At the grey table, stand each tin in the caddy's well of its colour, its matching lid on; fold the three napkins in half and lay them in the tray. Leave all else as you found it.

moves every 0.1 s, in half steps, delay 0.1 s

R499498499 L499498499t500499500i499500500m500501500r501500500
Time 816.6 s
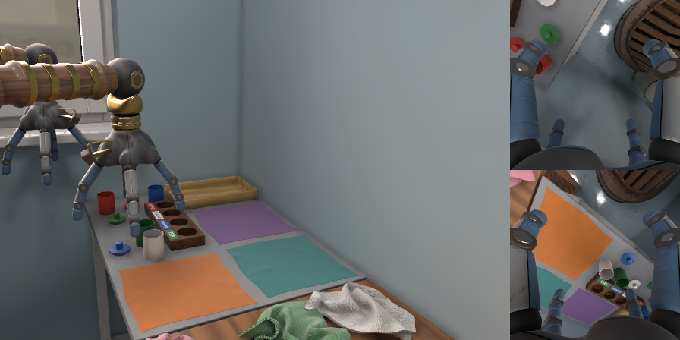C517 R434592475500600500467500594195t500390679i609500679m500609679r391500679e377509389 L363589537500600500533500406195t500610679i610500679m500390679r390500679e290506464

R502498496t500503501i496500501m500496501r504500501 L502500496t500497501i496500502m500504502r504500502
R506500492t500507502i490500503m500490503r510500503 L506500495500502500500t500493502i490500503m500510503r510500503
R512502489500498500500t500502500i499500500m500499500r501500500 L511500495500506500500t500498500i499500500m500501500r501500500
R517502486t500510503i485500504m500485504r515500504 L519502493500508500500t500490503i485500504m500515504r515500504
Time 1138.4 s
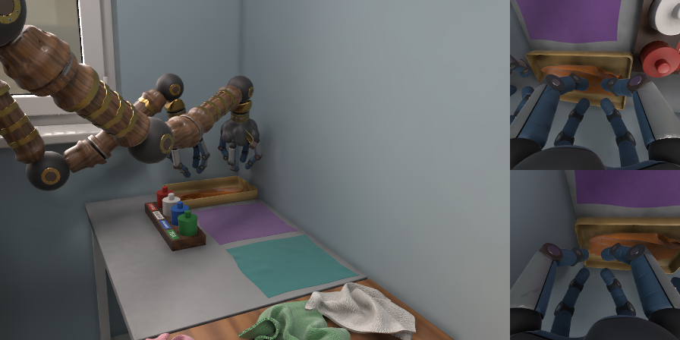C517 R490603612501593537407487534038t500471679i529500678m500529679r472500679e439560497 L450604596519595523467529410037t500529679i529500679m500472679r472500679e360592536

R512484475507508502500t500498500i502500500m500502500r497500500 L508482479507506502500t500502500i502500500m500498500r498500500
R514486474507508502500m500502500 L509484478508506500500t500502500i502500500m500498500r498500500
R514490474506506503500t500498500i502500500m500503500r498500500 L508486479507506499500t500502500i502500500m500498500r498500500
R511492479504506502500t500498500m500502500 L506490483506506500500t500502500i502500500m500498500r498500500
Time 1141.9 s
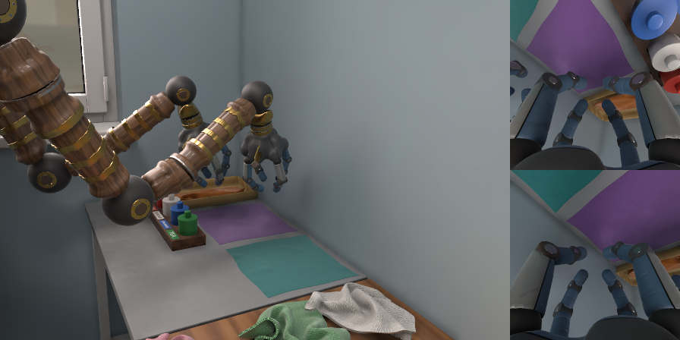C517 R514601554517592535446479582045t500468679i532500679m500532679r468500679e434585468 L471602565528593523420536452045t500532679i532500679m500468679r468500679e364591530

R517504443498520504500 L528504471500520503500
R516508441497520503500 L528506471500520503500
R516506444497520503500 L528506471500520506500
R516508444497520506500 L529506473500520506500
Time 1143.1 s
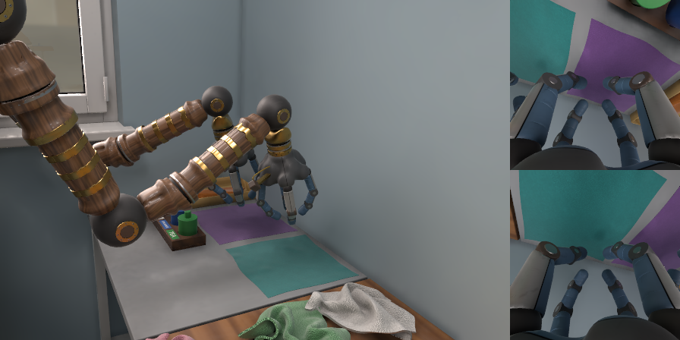C517 R526609514520596521494480598045t500468679i532500679m500532679r468500679e432591455 L494610544522597513403523497045t500532679i532500679m500468679r468500679e382581532

R513516447497520506500 L536516466500520506500
R516514444496520504500 L538514464500520506500
R517516443497520506500 L539514463498520504500
R516518441497520506500e506498497 L541518459498520504500
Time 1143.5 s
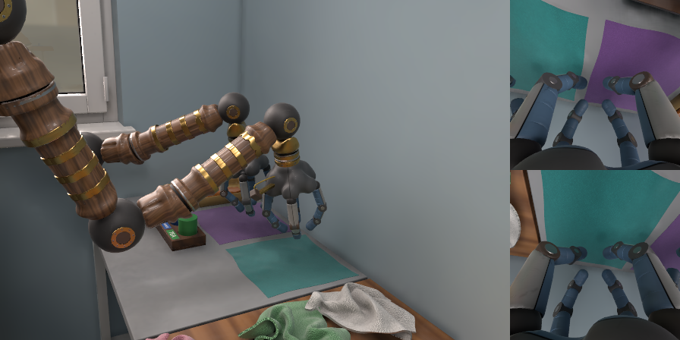C517 R530613501518597516510482598045t500468679i532500679m500532679r468500679e432592452 L503614536519598509402518513045t500532679i532500679m500468679r468500679e390575531

R516520441496520507500 L542520457498518504500
R517524445496518507500 L541522459500518506500
R515526455496516507500 L534526466498516507500
R509528469496512507500 L528528474498512507500
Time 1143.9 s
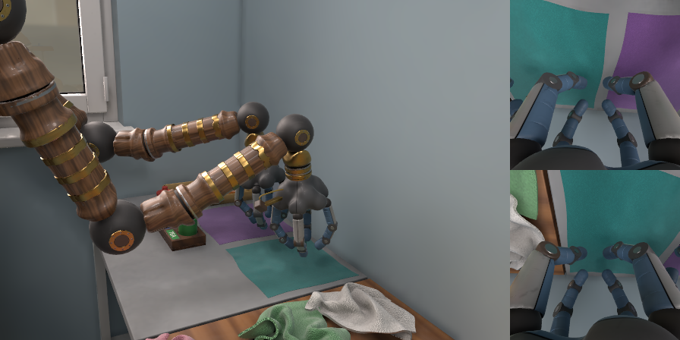C517 R534619489514598511525486596045t500468679i532500679m500532679r468500679e434592450 L513620526514599507404512526045t500532679i532500679m500468679r468500679e399566528

R503528480493508507500 L517528484500510506500
R502526487493506507500 L509526492498506504500
R500522494496504504500 L504522496498502504500
R499516499496502501500 L500516497500502503500
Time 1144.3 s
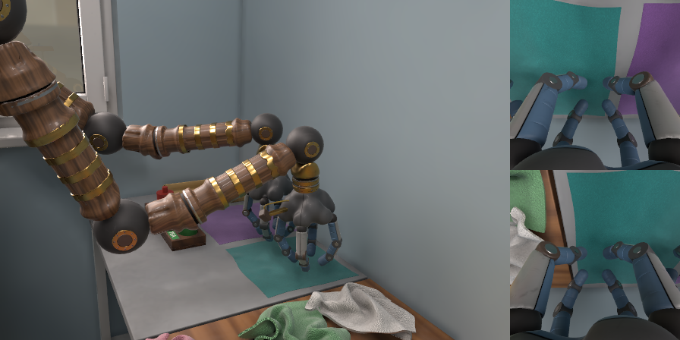C517 R536626486510599506530491595045t500468679i532500679m500532679r468500679e435591450 L516626524509599505405507530045t500532679i532500679m500468679r468500679e405561526

R497506500 L499506499
hold
R496498501500500500500
hold
hold
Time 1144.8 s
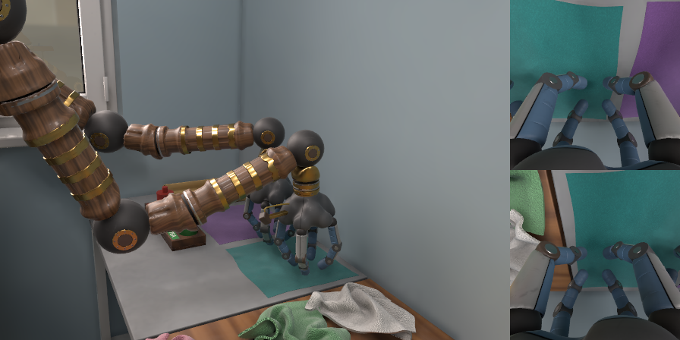C517 R535627486509599505531492595045t500468679i532500679m500532679r468500679e435591451 L516627524509599506405507531045t500532679i532500679m500468679r468500679e405560525

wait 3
R497496503
hold
R497498500
hold
R497504500 L497500503
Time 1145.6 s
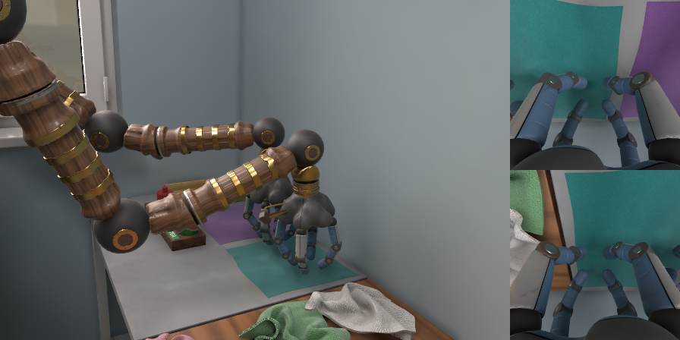C517 R535627486509599505531492595045t500468679i532500679m500532679r468500679e435591451 L516627524509599506405507531045t500532679i532500679m500468679r468500679e405560525

R496512498 L499508501
R496518498 L499514501
R497516500 L497516500
R497514500 L497514500
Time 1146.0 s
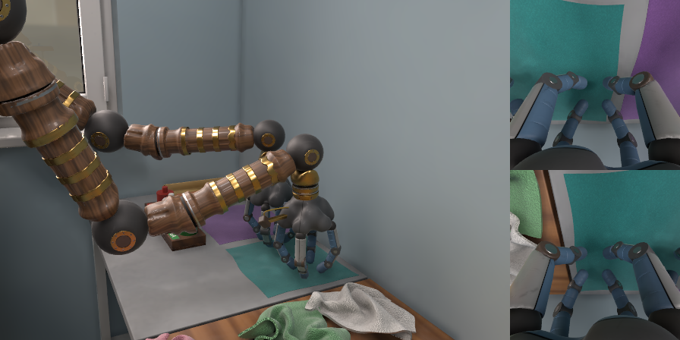C517 R535630486509599505531493595045t500468679i532500679m500532679r468500679e434592450 L516630524509599506405507531045t500532679i532500679m500468679r468500679e405560525

R497510500 L497512500
R497508500 L497506500
R497506500 L497504500
R497504500 L496504501
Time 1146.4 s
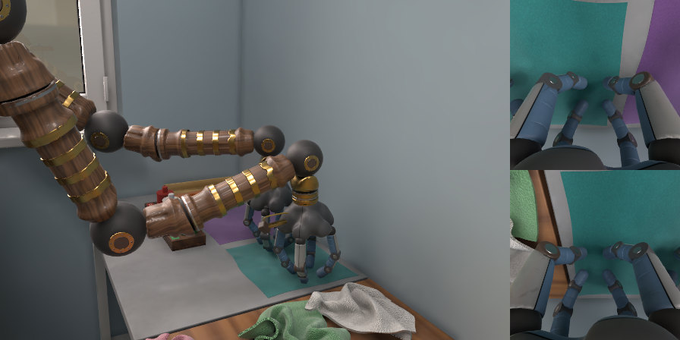C517 R535633486509599505531493595045t500468679i532500679m500532679r468500679e434592449 L516633524509599506405507531045t500532679i532500679m500468679r468500679e405560525

R497504500 L496504501
hold
hold
R500504503t500499501 L500504503
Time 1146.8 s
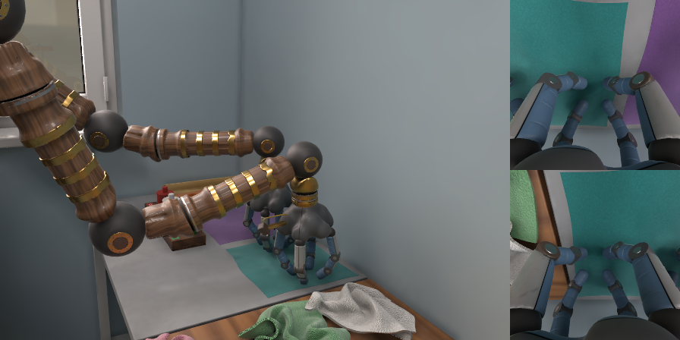C517 R535633485509599505531493595044t500468678i532500678m500532679r468500679e434592449 L516633524509599505405507531044t500532679i532500679m500468679r468500679e405560525

R504504504 L504504504
R508504506i500500501 L507504507
R513504507 L510504507
R514504509 L512504510i499497500
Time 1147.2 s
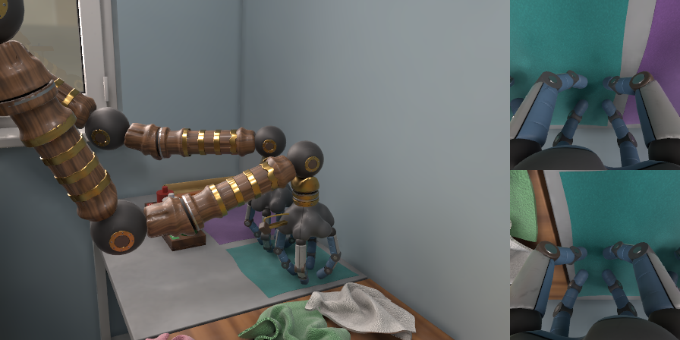C517 R536633486509600504531493595045t500467679i533499679m500532679r468500679e435591450 L517633524509600505405507531045t500532679i534503679m500468679r468500679e408557525

R514504509501500499500i499502500 L512504510i498496500
R513504507 L510504510i498495500
R511504506i499503500 L508504509
R510504505 L505504506i497495500
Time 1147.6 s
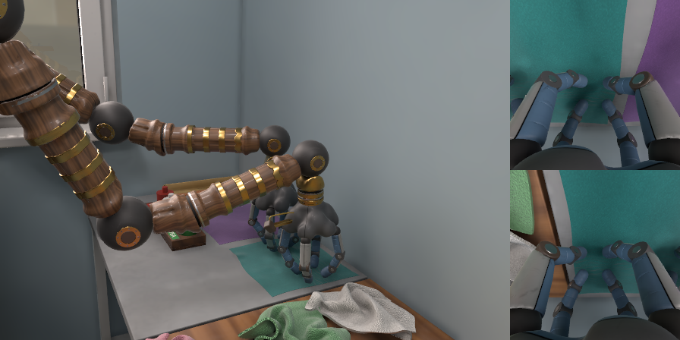C517 R539633488508600504531493595045t500467679i533498679m500532679r468500679e438590452 L520633526508600505405507531045t500532679i534502679m500468679r468500679e410553524

Ri499503500 L503504503
R501504501 Li498496500
Rt500501501i499503500
hold
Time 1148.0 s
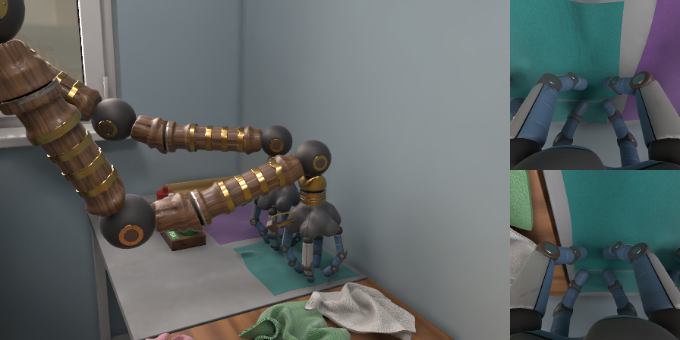C517 R540633488509600504531493595045t500467679i532501679m500532679r468500679e438589452 L521633527508600505405506531045t500532679i531498679m500468679r468500679e411553524

R501504501500500500500t500501500i500499500 L499502501500500500500i501500500
R501502501498500504500i501498500 L500500503497500503500
R503500503497498508500 L503498503496500507500i501501500
R501498501495498510500 L501498501494500511500i501502500
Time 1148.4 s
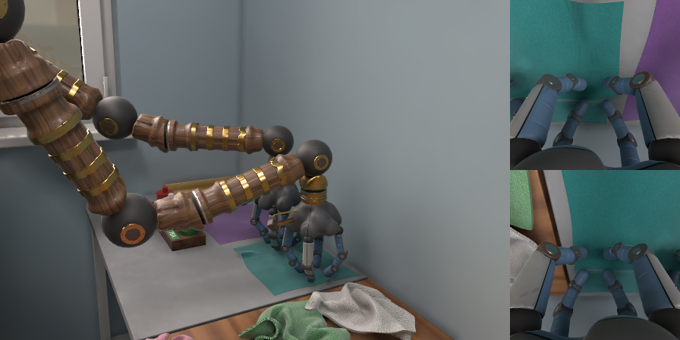C517 R540633488506600502532496595045t500468679i532501679m500532679r468500679e441588454 L521633527506600504405504531044t500532679i531498679m500468679r468500679e414547524

R501498501495500510500 L499496501495500510500i501502500
R499496501495500510500 L497496500497500506500
R499494501495500510500 L492494500497500503500e542402474
R496496498495500510500 L486492497e524446488
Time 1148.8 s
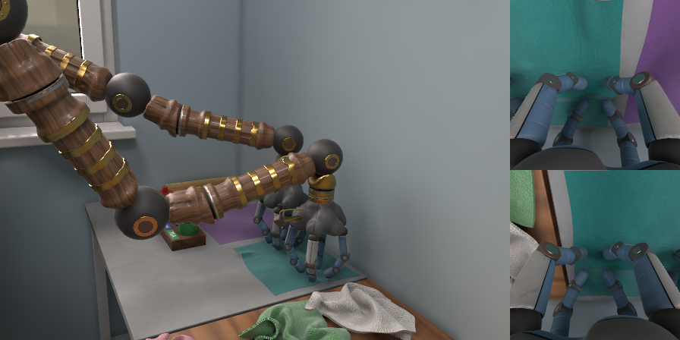C517 R540633488498600498531502595044t500468679i532500679m500532679r468500679e446585457 L523633527499600500405499531045t500533679i532499679m500468679r468500679e425527519

R494496497497500508500 L486492500499500501500e498504504
R490498498 L482496498e487544515
R490498498499500501500t500499500 L479498498499500501500e478560518
R489498497 L479496495e478550515
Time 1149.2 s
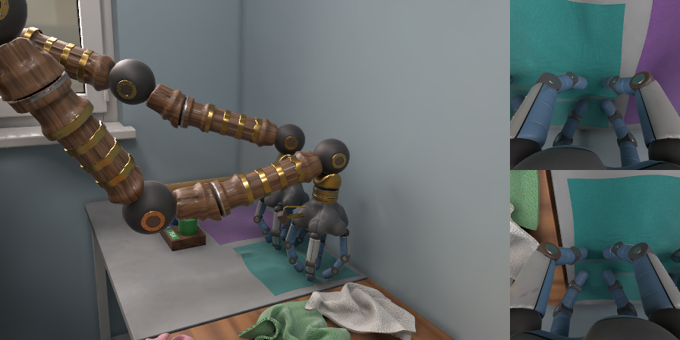C517 R539633488492600497531506595044t500468679i532500679m500532679r468500679e447583457 L522633526498600499405498531045t500532679i532500679m500468679r468500679e422533521

R489498494 L480498497500500500500e483538511
R489498494501500499500 L483498497501500499500e481532507
R490500495502500496500 L485500495502500496500e479538506
R492500497503500494500 L487500495503500494500e477534505
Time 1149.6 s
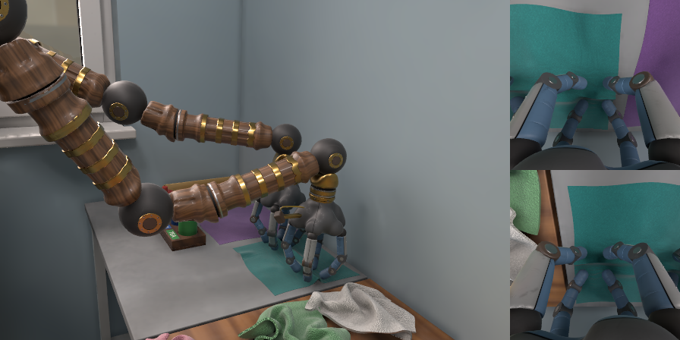C517 R537633487493600497531505595045t500467679i532500679m500532679r468500679e444585456 L519633525498600500405499531045t500532679i532500679m500468679r468500679e416546524

R493500498504500493500 L489502500504500493500e481530507
R494502500503500492500 L492502500504500493500
R494502500503500492500 L494502500503500492500
hold
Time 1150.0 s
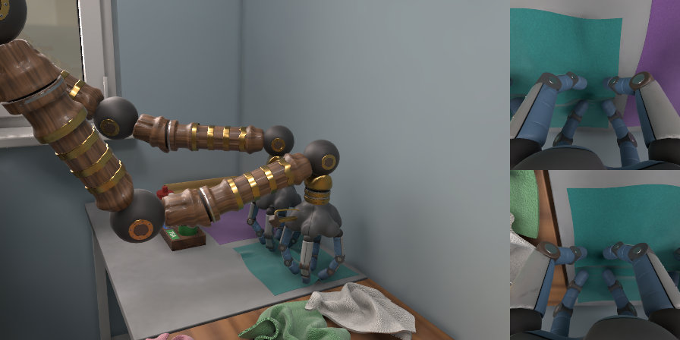C517 R537633486499600499531501595045t500467679i532500679m500532679r468500679e440588454 L518633525504600503405503531044t500532679i532500679m500468679r468500679e410554525

hold
R500500500r500499500
hold
Rt500503500i498500500m500498500r502500500 L497502500t500498500i498500500m500502500r502500500
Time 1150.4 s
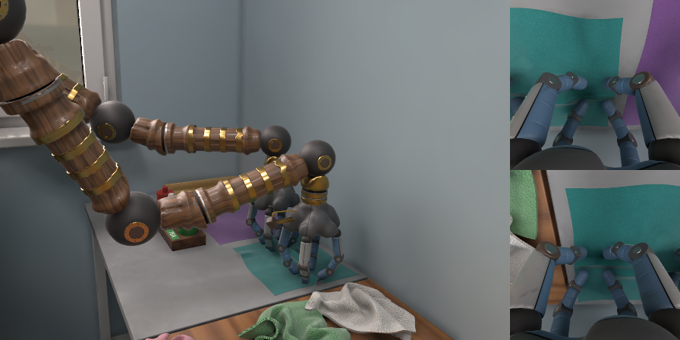C517 R536634486500600500531500595045t500467679i532500679m500532679r468500679e440588454 L518633525505600503405504531044t500532679i532500679m500468679r468500679e410554525

Rt500504498i494500498m500494498r505500498 L497502500499500501500t500497498i496500498m500505498r505500498
Rt500508496i488500495m500489495r511500495 L497504500497500503500t500493497i490500496m500510496r510500496
R499502501t500510495i485500493m500485493r515500493 L499502499497500503500t500490496i486500494m500514494r514500494
Rt500507497m500489495r511500495 L497500497497500503500
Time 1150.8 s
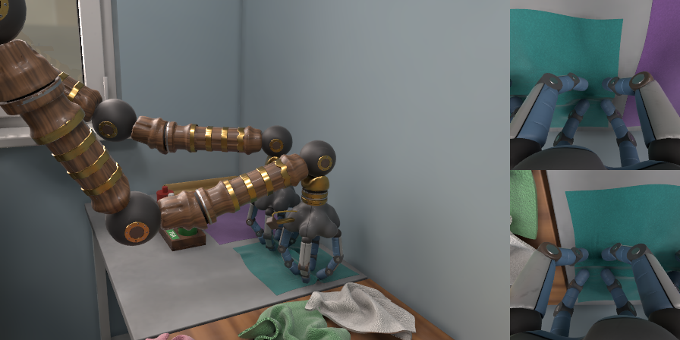C517 R536634486500600500531500595035t500472677i527500677m500526677r473500677e440588454 L518634525503600502405502531037t500530677i528500677m500473677r473500677e411553525

Ri495500498r506500498 L496500498497500503500
Rt500502500i498500500m500498500 L496498501498500504500t500497499i497500499m500503499r504500499
Ri499500500m500499500r501500500 L497496500t500504504i507500506m500492506r492500506
Rt500495505i508500507m500509507r491500507 Lt500505503i507500504m500493504r493500504
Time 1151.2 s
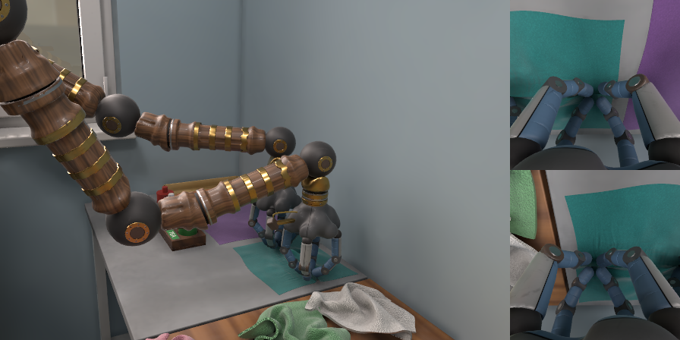C517 R537634487500600500531500595017t500480674i517500673m500516672r484500672e440588453 L518634525500600501405500531017t500521675i517500673m500483673r484500673e414548524

Rt500494504i507500505m500507505r493500505 Lt500505504i508500505m500492505r493500505
Rt500500501i500500501m500500501r500500501 Lt500502501i501500501m500499501r499500501
Rt500500502i501500502m500501502r499500502 Lt500497499i494500498m500506498r506500498
R499500499t500501500i498500499m500498499r502500499 Lt500493496i487500494m500512494r512500494
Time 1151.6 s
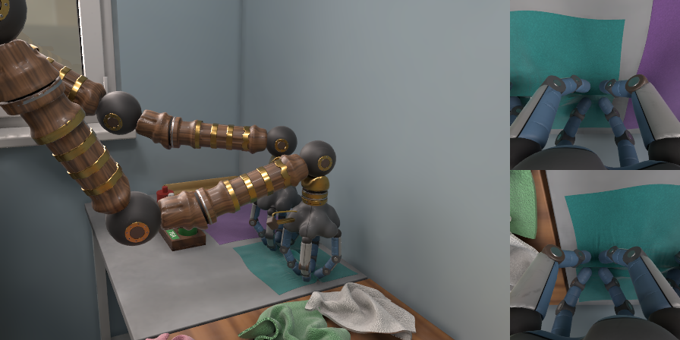C517 R537634487500600500531500595024t500477677i521500677m500521677r479500677e440588454 L518634525500600501405500531028t500524678i524500678m500477678r477500678e414548524

Rt500504498i493500497m500493497r507500497 Lt500492496i488500494m500512494r512500494
Rt500508496i487500493m500487493r513500493 Lt500495498
Ri489500495m500489495r511500495 L494498500t500500501i499500500m500501500r501500500
R497498500m500494497r506500497 Lt500505505i508500506m500492506r492500506
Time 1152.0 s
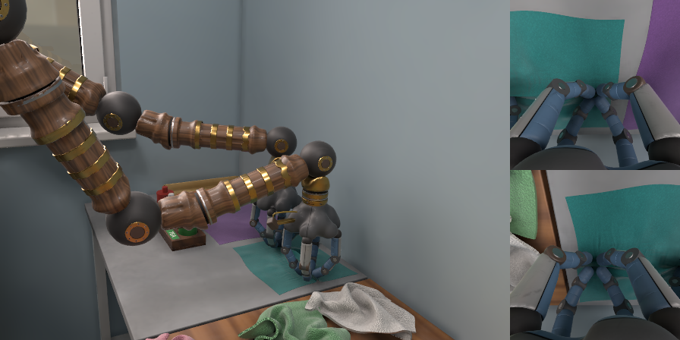C517 R537634486500600500531500595010t500483675i513500674m500513674r487500673e440588454 L518634525500600501405500531009t500517674i513500672m500488672r488500672e414548524

Rr503500499 Lt500507504i510500506m500490506r490500506
Rr503500499 Lt500501501i502500502m500498502r498500502
Lt500495498i491500496m500508497r509500496
Ri495501498m501495498 Lt500492496i487500493m500511494r512500494
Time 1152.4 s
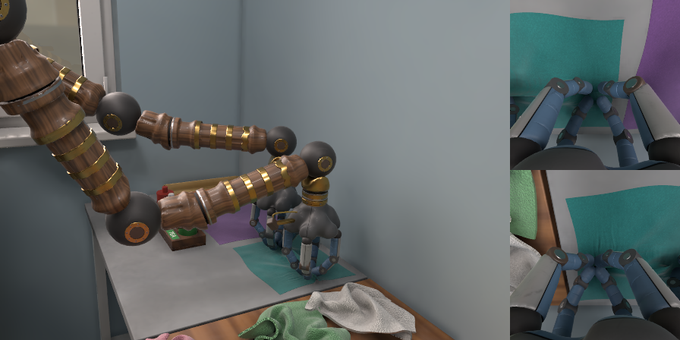C517 R537634486500600500531500595008t500485674i513499674m499513673r488500673e440588453 L518634525500600501405500531018t500520677i519500677m500483676r482500677e414548524

Li490500495m500509495
R497498500r504500498 Lt500497498m500506497
Rt500502499 L494498500t500498499m500505498
hold
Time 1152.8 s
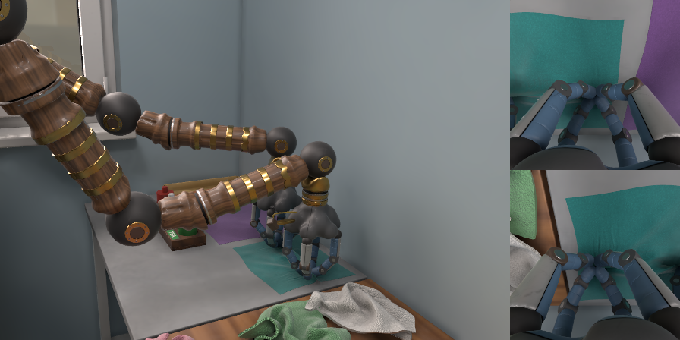C517 R537634486500600500531500595008t500485674i512498674m498512674r489501673e440588453 L518634525500600501405500531006t500514674i511501674m500489674r489501674e414549524

Ri495502497 Lt500503504i505499505m500495505r495499505
Lm500496505
Lt500502504m500496504
Lt500502501i501500500m500499501r499500500
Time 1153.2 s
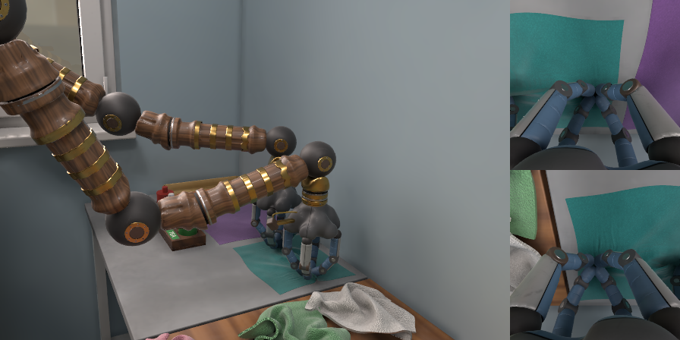C517 R537634486500600500531500595008t500485674i512498674m498512674r489501673e440588453 L518634525500600501405500531008t500515677i514500678m500488677r486500677e414548524

Lt500497498i493500497m500505497r506500497
Lt500493496i487500493m500511494r512500494
Li487500494m500511494r512500494
R497498500
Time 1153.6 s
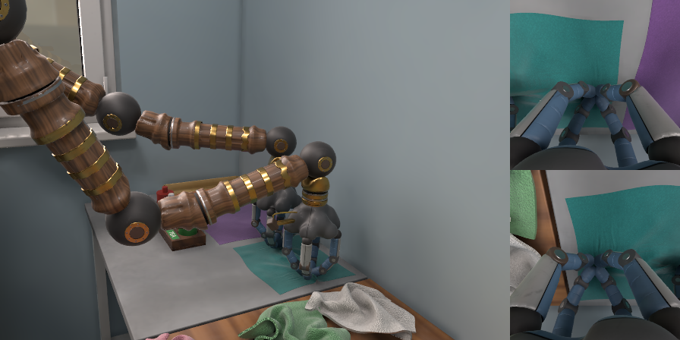C517 R537634486500600500531500595008t500485674i512498674m498512674r489501673e440588453 L518634525500600501405500531002t500512676i510501676m500490675r490501676e414548524

Li491499495
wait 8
R497496500 L494498500
R497492500 L494494500
R497490500 L494492500t500495497
R497488500 L496488498
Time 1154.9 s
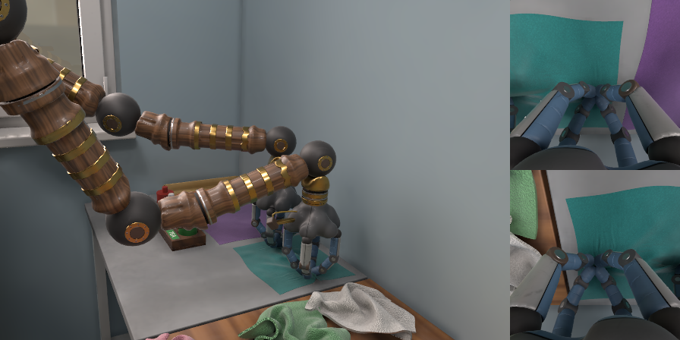C517 R537633486500600500531500595008t500485675i513498674m499512674r488500673e440588454 L517634525500600501405499531003t500513676i510501676m500490676r490501676e413549524

R499486501 L497486500
R499486501 L497484500t500500503i500499503m500500503r500499503
R497488500 L494486500
R497488500 L494488500t500498502i498499502m500502502r502499502
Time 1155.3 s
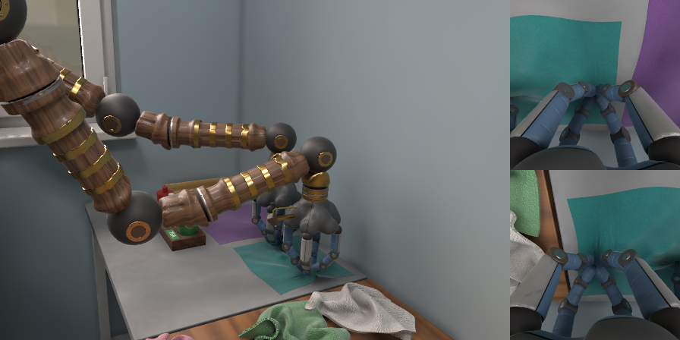C517 R537631486500600500531500595008t500485675i513498674m499512674r488500673e441588454 L517631525500600501405500531006t500514679i512500679m500488679r488500679e413550525

R497488500 L497488500t500494500i494500500m500506500r506500500
R497490500 L497490500t500493499i494500499r506500499
Lt500496498i495500497m500505497r505500497
Lt500492496i490500495m500510495r510500495
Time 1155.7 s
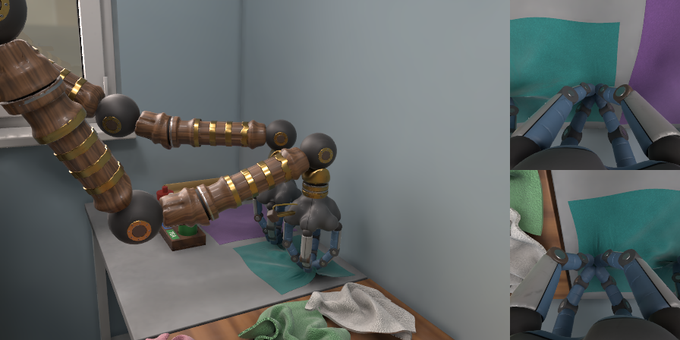C517 R537629486500600500531500595008t500485675i513498674m499512674r488500673e441588454 L518630525500600501405500531004t500512681i511500681m500489681r489500681e413550525

Lm500510495
R497496500 L494496500t500494497i492500496m500508496r508500496
R497492500 L492494497499500499500t500496498i495500497m500505497r505500497
R497490500 L492492497t500502498i503500498m500497498r497500498
R497490500 L493492498t500498498i498500498m500502498r502500498
